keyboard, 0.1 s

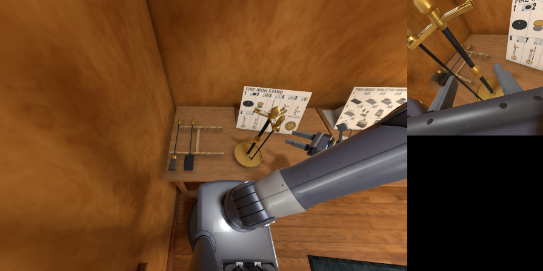R 386 503 315, -67 40 62, 72 17 67, 65. Base. Head 0 57. Camera 835, 0 84 54, 100 0 0

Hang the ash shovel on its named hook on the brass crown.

> d6 f4 w24 k5 q2
